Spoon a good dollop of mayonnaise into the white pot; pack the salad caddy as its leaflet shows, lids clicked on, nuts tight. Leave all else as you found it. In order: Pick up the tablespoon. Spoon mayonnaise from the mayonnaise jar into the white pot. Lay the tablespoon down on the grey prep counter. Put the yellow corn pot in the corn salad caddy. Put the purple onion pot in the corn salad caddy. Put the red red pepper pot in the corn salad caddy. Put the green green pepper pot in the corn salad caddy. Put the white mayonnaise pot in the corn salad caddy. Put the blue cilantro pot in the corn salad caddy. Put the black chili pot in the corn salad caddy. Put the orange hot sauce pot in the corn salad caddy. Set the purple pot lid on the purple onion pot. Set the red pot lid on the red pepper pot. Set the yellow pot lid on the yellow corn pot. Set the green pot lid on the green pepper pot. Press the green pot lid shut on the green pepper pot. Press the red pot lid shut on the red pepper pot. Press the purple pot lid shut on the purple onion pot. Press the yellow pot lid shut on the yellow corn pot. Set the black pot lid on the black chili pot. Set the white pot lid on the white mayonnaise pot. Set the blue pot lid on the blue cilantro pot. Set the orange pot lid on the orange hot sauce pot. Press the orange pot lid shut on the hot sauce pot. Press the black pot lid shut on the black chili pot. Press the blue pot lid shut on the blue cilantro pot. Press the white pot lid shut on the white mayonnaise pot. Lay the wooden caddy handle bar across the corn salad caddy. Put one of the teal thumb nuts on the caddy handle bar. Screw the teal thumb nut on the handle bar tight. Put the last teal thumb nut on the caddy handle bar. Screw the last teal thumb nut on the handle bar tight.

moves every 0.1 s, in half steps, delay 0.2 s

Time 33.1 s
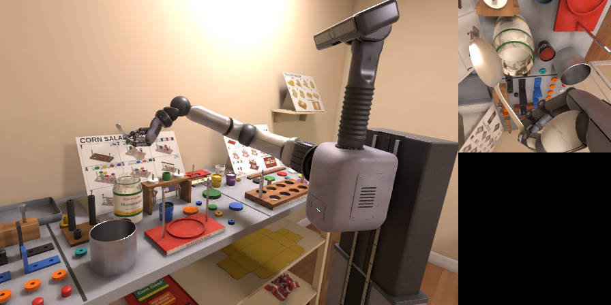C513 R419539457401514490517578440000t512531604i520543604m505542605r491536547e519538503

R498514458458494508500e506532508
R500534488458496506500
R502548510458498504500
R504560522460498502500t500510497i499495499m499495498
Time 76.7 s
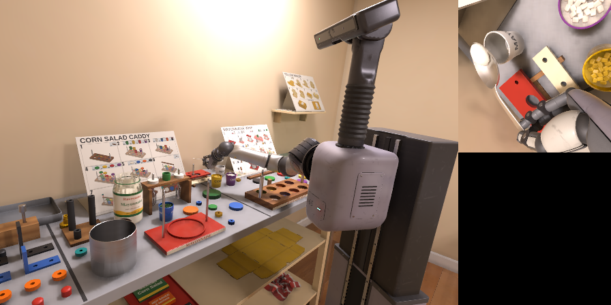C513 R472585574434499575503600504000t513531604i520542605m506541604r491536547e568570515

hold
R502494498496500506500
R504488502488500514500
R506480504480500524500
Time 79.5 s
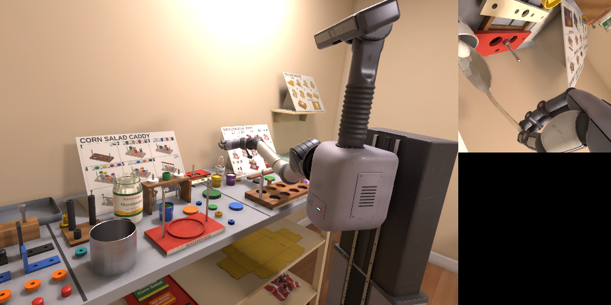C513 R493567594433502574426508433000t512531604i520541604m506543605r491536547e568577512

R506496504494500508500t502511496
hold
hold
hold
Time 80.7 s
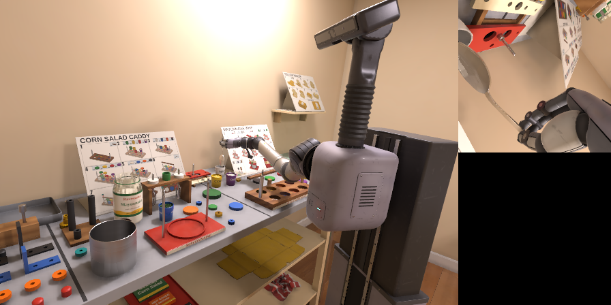C513 R491564592433502574427515433000t512531604i520541604m506543605r491536547e572575512

R468478466528500468500
R482474468522496470500
R500472470516492470500
R518488466514486468500
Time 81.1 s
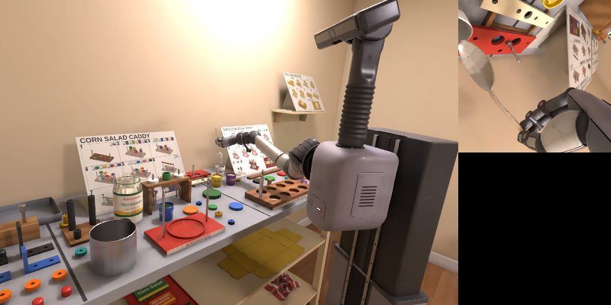C513 R486561587433502574432538437000t513531604i519542604m505542604r491536547e575571514

R526510462512482464500
R532528458514480460500
R532536458514478456500
R532538456514478456500
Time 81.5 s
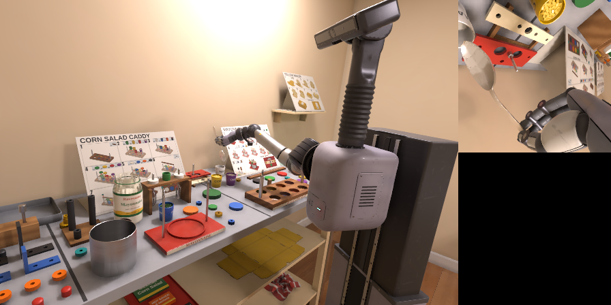C513 R490562582428510569446555436000t513531604i519542604m505542604r491536547e578567515

R532540458512478456500
R532540456512478456500
R532540456512478456500
R532540456514478456500
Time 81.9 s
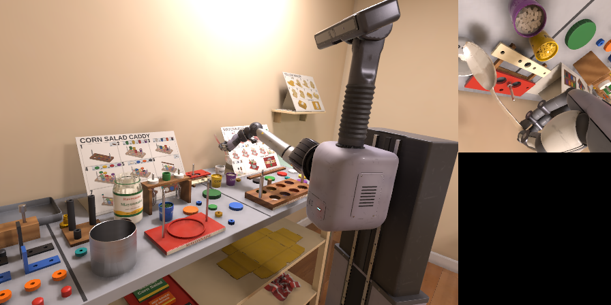C513 R494568576424522562466568435000t513531604i519543604m505542604r491536547e583565514

R530540458514478456500
R530540456514478456500
R530540456514478456500
R530540456514480456500
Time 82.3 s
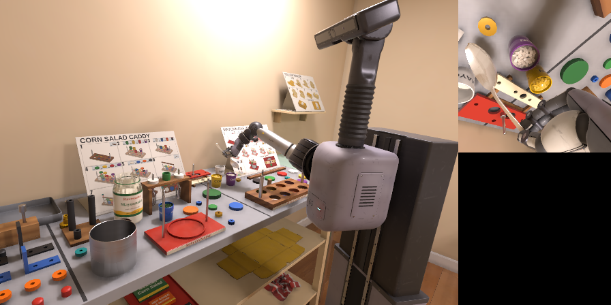C513 R499575569424536555492578438000t513531604i519543604m505542604r491536547e587562514

R530540456514480456500
R530540456512478454500
R528540456512478454500
R528540456512478456500e506468504
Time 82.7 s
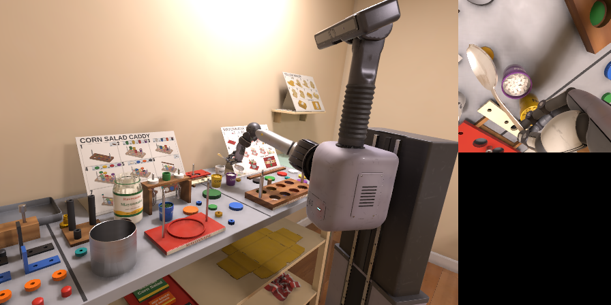C513 R504582562429550550519581445000t513531604i519543604m505542604r491536547e589559514

R528540456514480456500
R528540456514478456500
R528540456514478456500
R528540456512478456500
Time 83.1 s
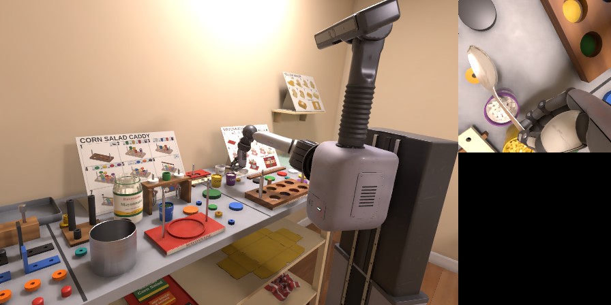C513 R509589555437563546545577454000t513531604i519543604m505542604r491536547e590554515

R528538458512480458500
R524532462510484464500
R518524470508488472500
R510514480506492482500
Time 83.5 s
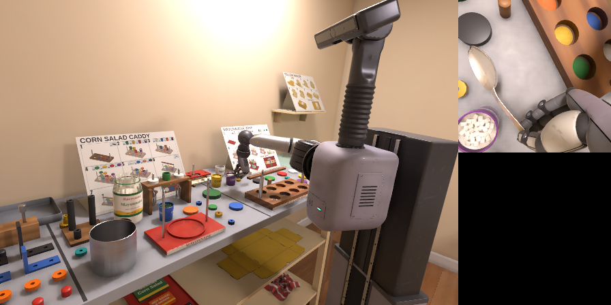C513 R514596548449574543567566466000t513531604i519543604m505542604r491536547e589550515

R504506490
hold
hold
hold
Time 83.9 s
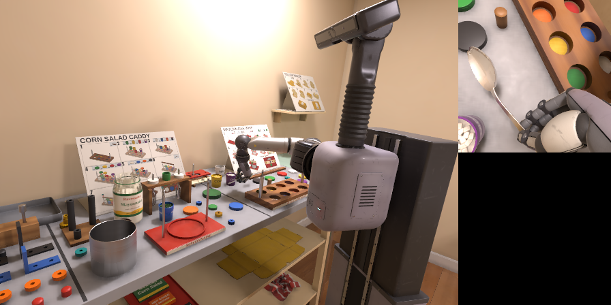C513 R516599545454578544574560471000t513531604i519543604m505542604r491536547e589549516

R498518498504504498500
R498534498506510496500
R498544496508510496500
R498542496506508498500
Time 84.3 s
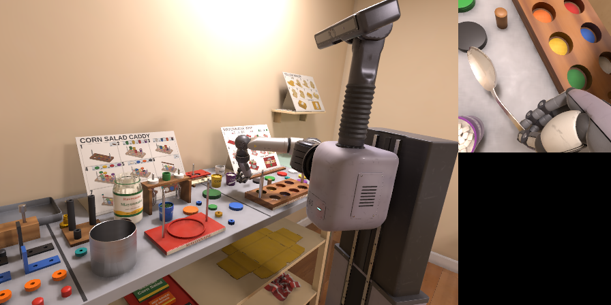C513 R516601545456577546574560471000t513531604i519543604m505542604r491536547e588549516

R500536498t500510497m500497499
R500528498
R500518498
hold
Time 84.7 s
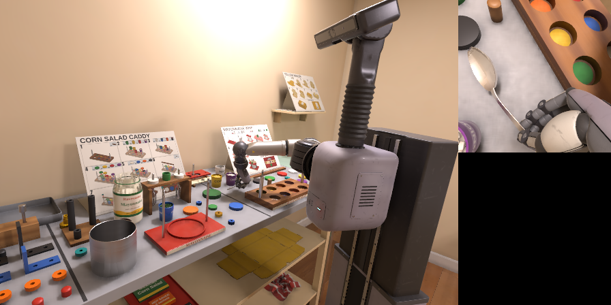C513 R516607545458577549574560469000t513531604i519543604m505542604r491536547e587550516

hold
hold
hold
Rt500505498i499497499m500498499
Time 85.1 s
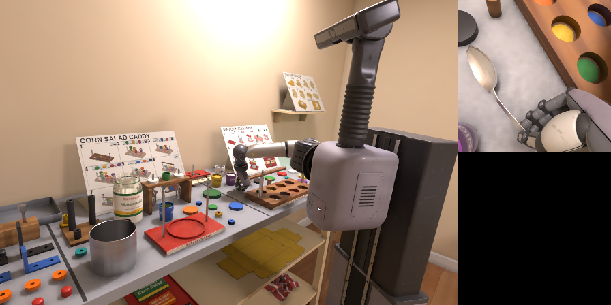C513 R516609545458577549574560469000t513531604i519543604m506542604r491536547e586550516

Rt500500499i500499500m500499500
Rt500498500i500501500m500502500
Rt500498500i500503500m500503500
Rt500497500i500504500m500505500
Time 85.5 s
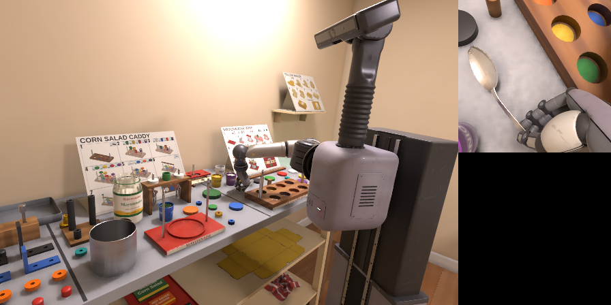C513 R516609545458577549574560469001t513529604i520544605m506542605r491536547e586550516

Rt500492500i501509500m500511500r500499502
Ri500510500m500511500r500498505
Rt500496500r500498506
Rm500507501r500499505
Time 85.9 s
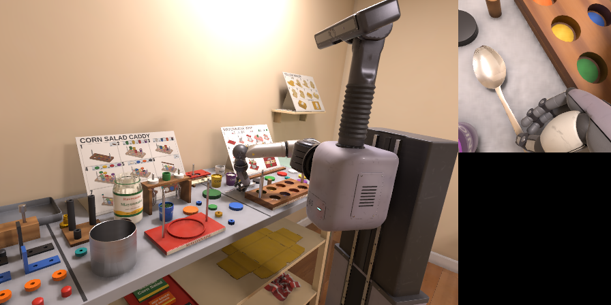C513 R516609545458577549574560469013t513525604i520550605m506550604r491536548e586550516

R500502498i500502501m500507502r500499503
R500492498m499507502r500500502
R502476496m499508502
R504454494m499508503r500500501
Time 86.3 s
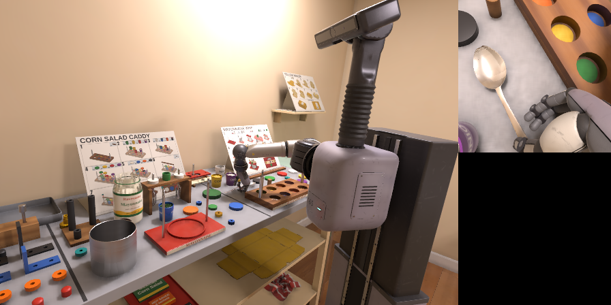C513 R516608545458577549574560469020t513522604i520557605m505553604r491534554e586550516

R506436492m500502501
R506430490m501498500
R504436490m501496499
R502452492
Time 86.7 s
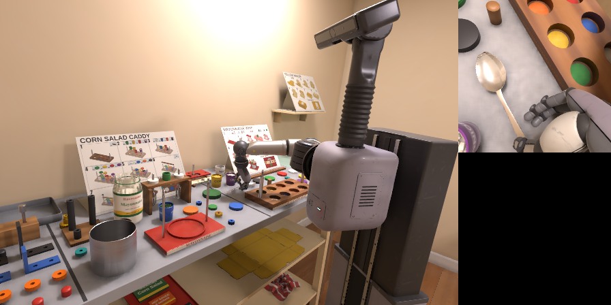C513 R517602545458577549574560469024t513522604i520557606m505560606r491534555e588549516

hold
hold
hold
hold
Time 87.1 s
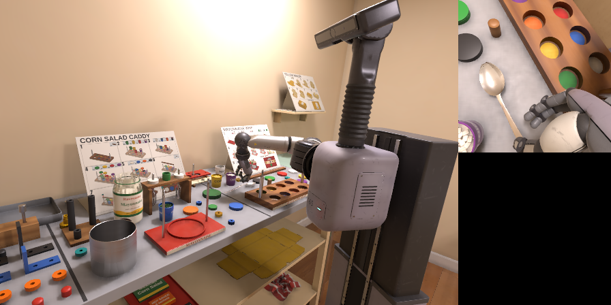C513 R517594544458577549574560469022t513522604i520557606m506557605r491534555e589549516

hold
R496498496
R480494490502492502500e490492504
R450486474506478508500e478484508
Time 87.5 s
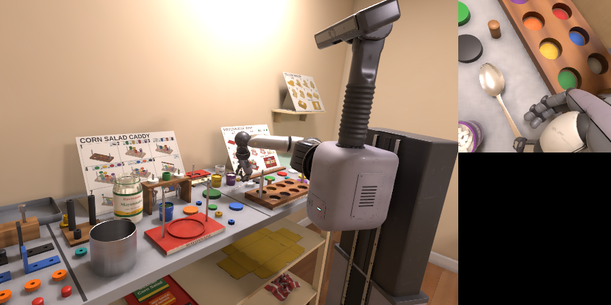C513 R517594544458577549574560469022t513522604i520557606m506557605r491534555e589549516

R408476448508458514500e458476514
R364466412512438526500e442472518
R332454382516428540500e430474514
R324442372516438560500e436474512
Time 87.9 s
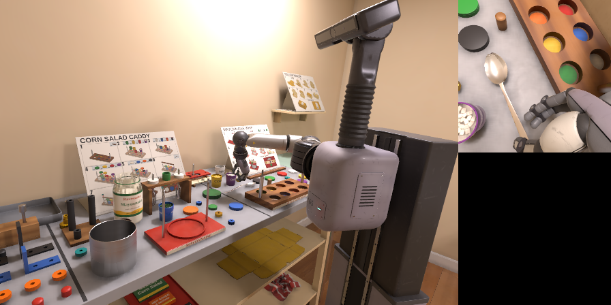C513 R508592539448573545574564481022t513522604i520557606m506557605r491534555e583545518

R338426386510462580500e458480508
R358404410498488600500e480480502
R380380432484502612500e500482498
R396352440474500620500e512484496
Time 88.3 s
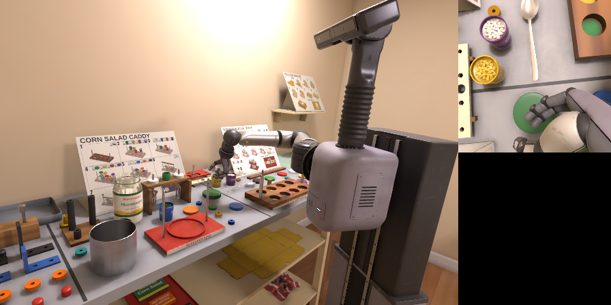C513 R480582521417547530551586508022t513522604i520557606m506557605r491534555e575542519

R408320440480482622500e520494498
R420280438508456620500e512500498
R442250438554440616500e506510500
R470242440596440608500e496520502
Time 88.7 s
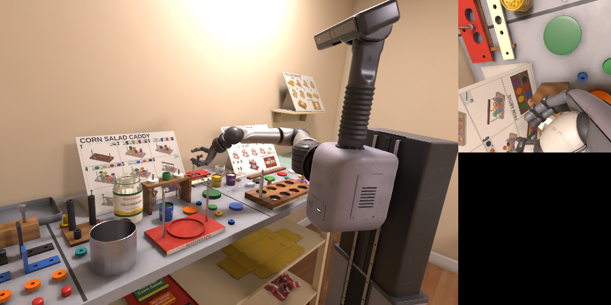C513 R462556511404489525489599498022t513522604i520557606m506557605r491534555e576540519

R502260440622452598500e492528504
R526294442632468588500e488524504
R540334444628484578500
R544374450616494566500
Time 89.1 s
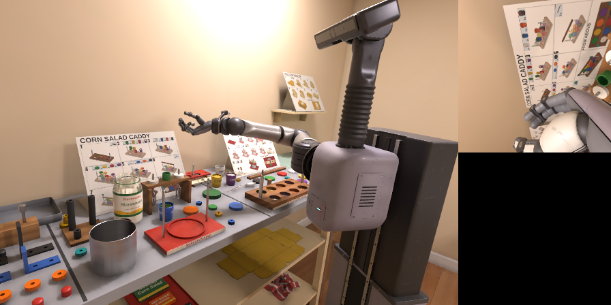C513 R458511498430436469429562533022t513522604i520557606m506557605r491534555e575543519

R542410458598500554500
R534438468578502542500
R524462476554502530500
R512478486532502518500
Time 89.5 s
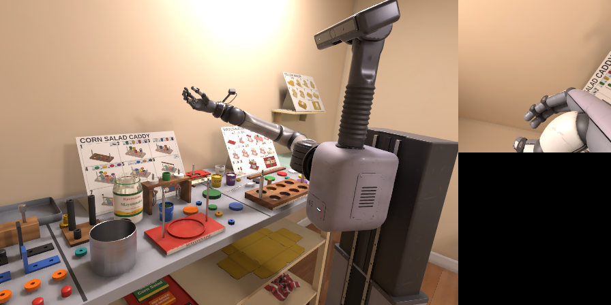C513 R464495491449444434416515552022t513522604i520557606m506557605r491534555e573545520

R506490492
hold
hold
R500498498
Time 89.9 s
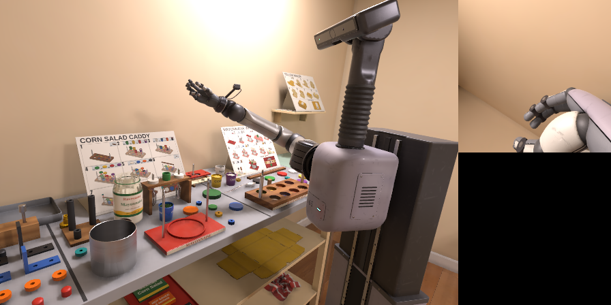C513 R467492488454453425416496554022t513522604i520557606m506557605r491534555e572547520

hold
hold
R502498490504498500500
R508496474512492504500
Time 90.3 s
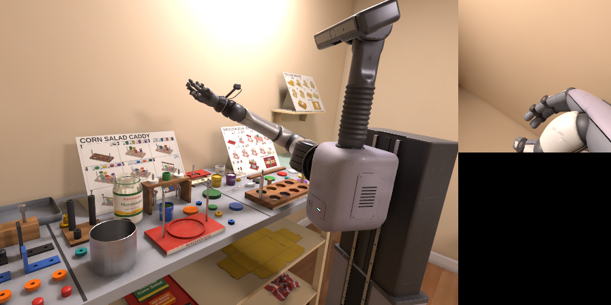C513 R467492488454453425416496554022t513522604i520557606m506557605r491534555e572547520

R516494448524484508500
R528494422540476512500
R538502396558468516500e484498500
R550516378574462518500e482498502
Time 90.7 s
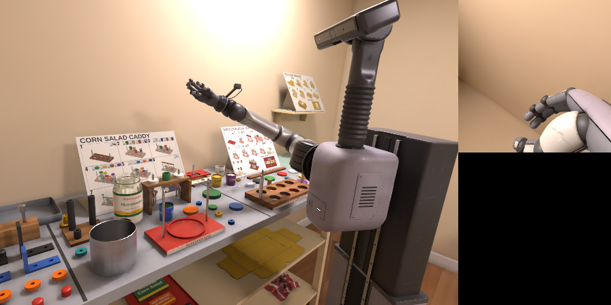C513 R469492484459458419413490549022t513522604i520557606m506557605r491534555e571546520

R560538370588458518500e472500500
R564564376602458514500e470498500
R564590394612460512500e468496500
R558610422620466506500e468494500
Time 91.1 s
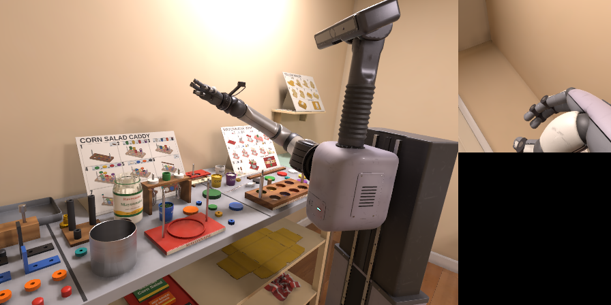C513 R477496464480492402408467521022t513522604i520557606m506557605r491534555e568546520

R550622458624474502500e468494500
R538624496626486498500e468492498
R526614532622496496500e470492498
R518596560614508494500e470490498
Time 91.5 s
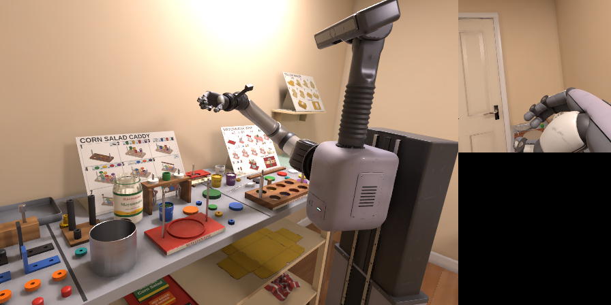C513 R488518453498561421409466476022t513522604i520557606m506557605r491534555e563545520

R512574578604516492500e472490500
R510552586590522490500e474492498
R510532584576524490500
R510518572560524492500
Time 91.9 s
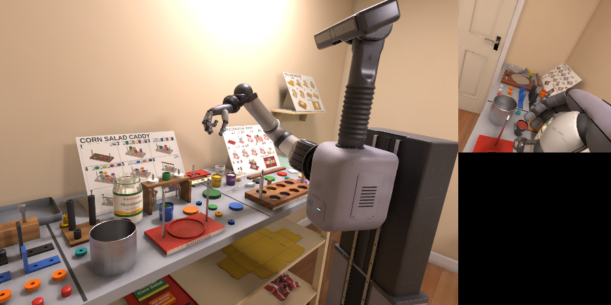C513 R490532463498593463407484466022t513522604i520557606m506557605r491534555e559544520

R510506556546522494500
R508502536530516496500
R506500518
hold
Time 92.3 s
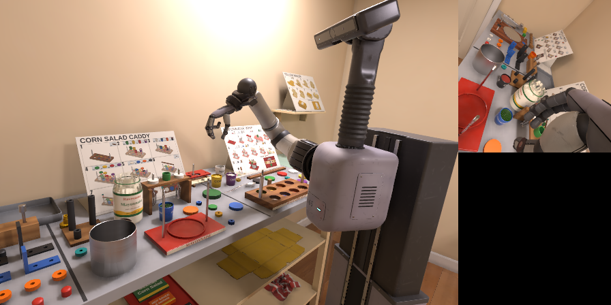C513 R492536476500600495403498476022t513522604i520557606m506557605r491534555e556543519

hold
hold
hold
hold
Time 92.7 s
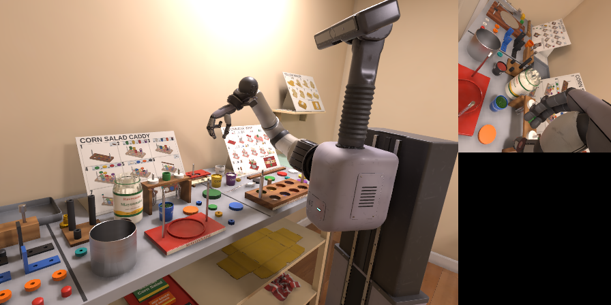C513 R492536478500600500402500479022t513522604i520557606m506557605r491534555e556542519

R486506478t500496500i500503500m500503500
R472516456t500488500i500512500m500512500
R452528428t500480500i500519500m500520500
R436538406t500481500i500519500m500519500
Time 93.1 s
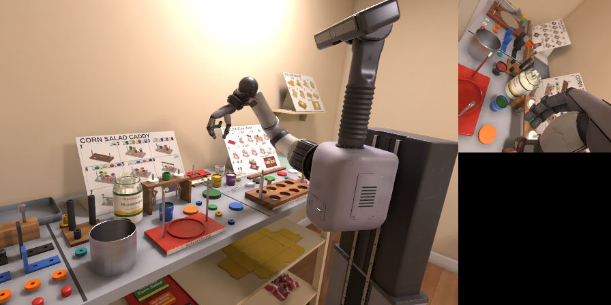C513 R491536477500600500402500479025t513520604i520558606m506558605r491534555e554542519

R428544392
R424546386
R424546384
R424546384
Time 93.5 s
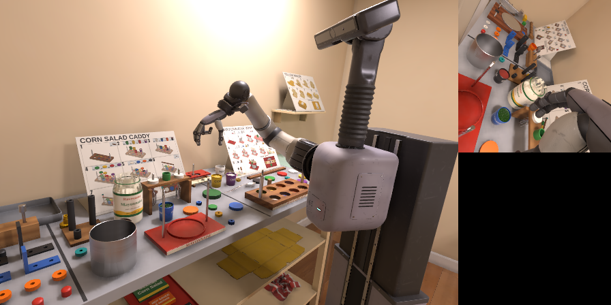C513 R481542463501600500402501478066t513501605i520579606m506579606r491534555e542539516

R426546382500500502500
R426546382
R426548384
R426548384
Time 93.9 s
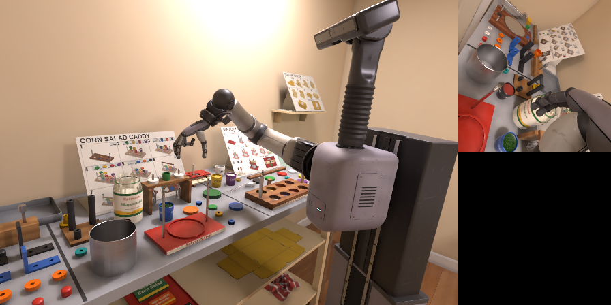C513 R469550444501600500402501479068t513499604i520579606m506579605r491534555e525536507

R424548384e412502410
R424546384e418510406
R426546384
R426546386
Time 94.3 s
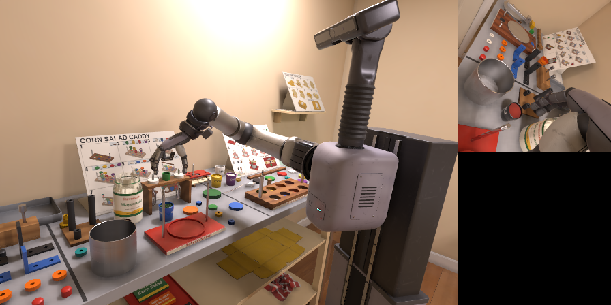C513 R455558424500600500402500479068t513499604i520580606m506579605r491534555e510536494

R428546388
R430542392
R440536408e462512404
R454528428e472512420
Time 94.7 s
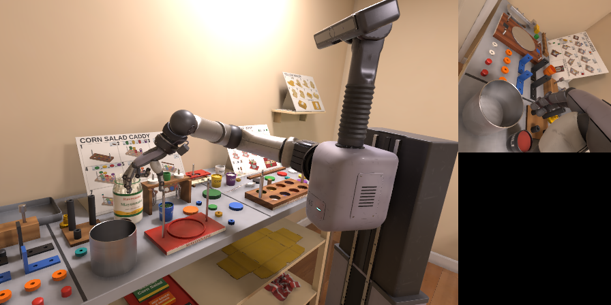C513 R444565408501600500402501478068t513499604i520580606m506579605r491534555e500537477

R472516456500500502500
hold
hold
hold
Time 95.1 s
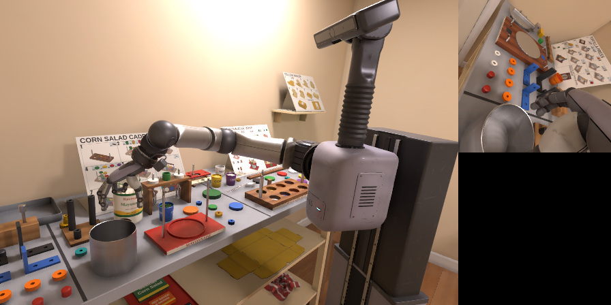C513 R436570397500600500402500478068t513499604i520580606m506579605r491534555e497539467

hold
hold
hold
R504498500
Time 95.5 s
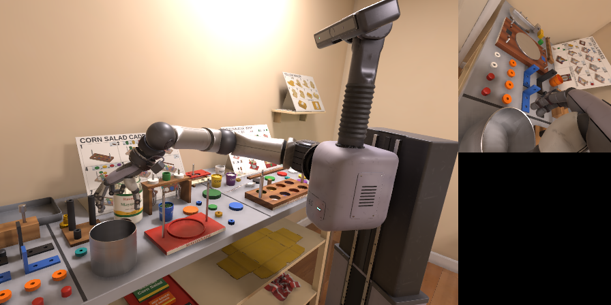C513 R436570396500600500402500478068t513499604i520580606m506579605r491534555e497539466

hold
R504498500
hold
hold
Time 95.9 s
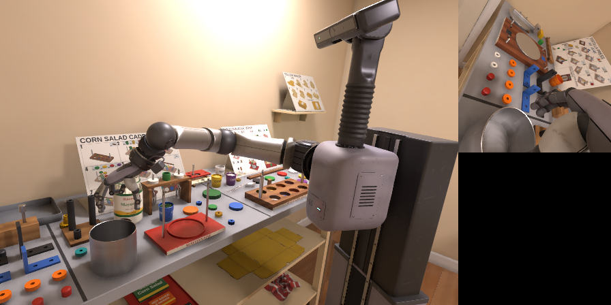C513 R436570397500600500402500478068t513499604i520580606m506579605r491534555e497539467

R504492498
R504480498e500482500
R502462498e500464500
R502444498e500446500
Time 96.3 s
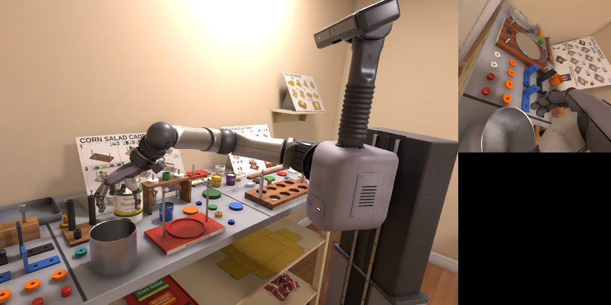C513 R436569397500600500402500478068t513499604i520580606m506579605r491534555e497538467

R502436498e500438500
R504438498e500440500
R504450498e500450500
R502468498
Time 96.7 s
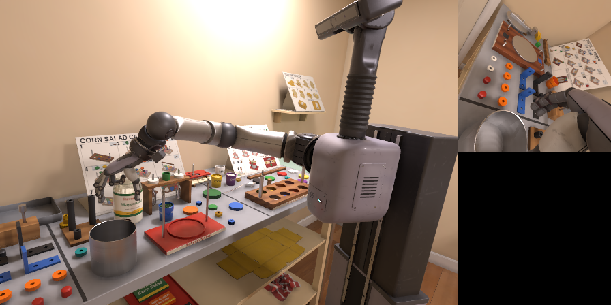C513 R436560397500600500402500478068t513499604i520580606m506579605r491534555e497529467

hold
hold
hold
hold
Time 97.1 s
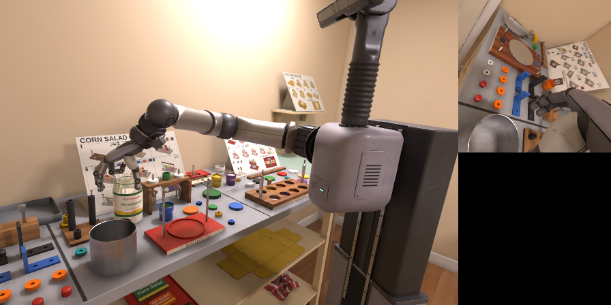C513 R436556397500600500402500478068t513499604i520580606m506579605r491534555e497525467

B500500498
B499500492
B499499483
R504498500 B498499473
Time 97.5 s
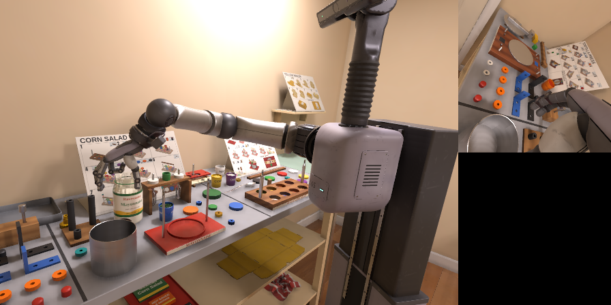C513 R436556397500600500402500479068t513499604i520580606m506579605r491534555e497525467

B498499464
B497498455
B497498447
B496498439
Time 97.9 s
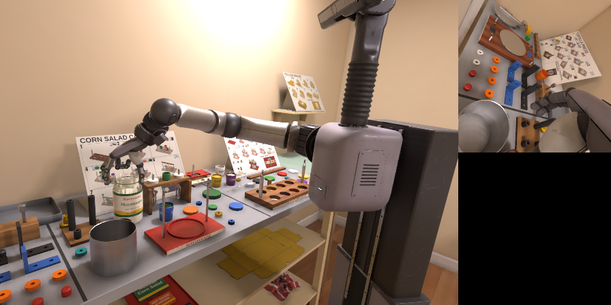C513 R436556411500600500401500487068t513499604i520580606m506579605r491534555e504525477

B496498433
B495497428
B495497423
B495497420
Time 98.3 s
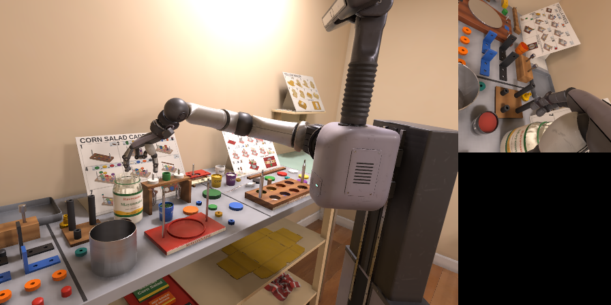C513 R441556445500600500400500508068t513499604i520580606m506579605r491534555e519525494

B495497418
B494497417
B494497416
B495498418
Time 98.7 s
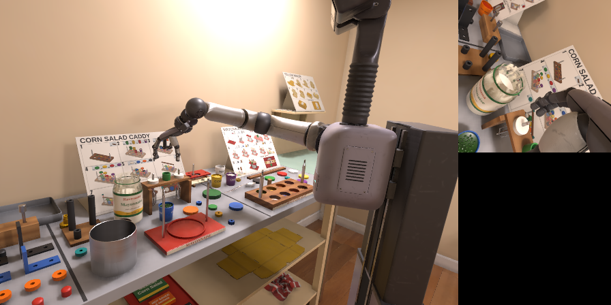C513 R454556482500600500405500532068t513499604i520580606m506579605r491534555e542525511

B495498420
B495497424
B495497429
B496498435
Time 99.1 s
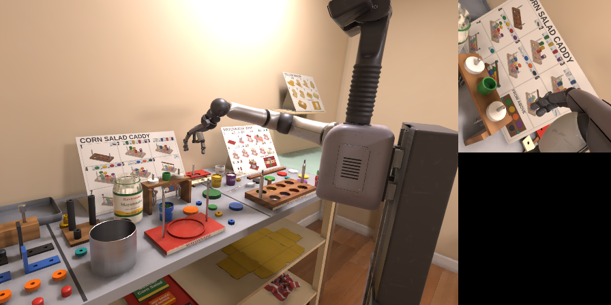C513 R476556514500600500415500553068t513499604i520580606m506579605r491534555e568525521

B496498441
B497498448
B498498457
B498499466
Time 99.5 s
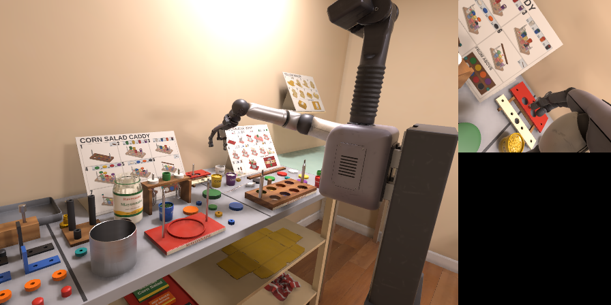C513 R495556532500600500425500566068t513499604i520580606m506579605r491534555e589525524

B498499475
B499500485
B501500494
B511500499
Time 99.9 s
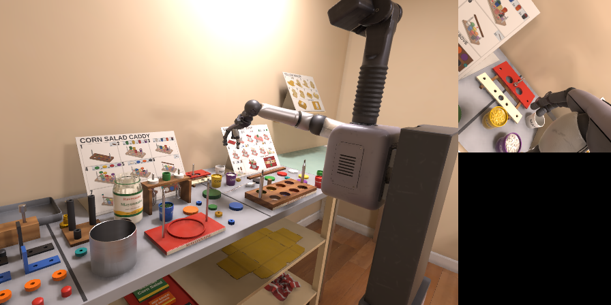C513 R507556541500600500432500573068t513499604i520580606m506579605r491534555e598525525

B526500501
B541500501
B546500500
B540500500
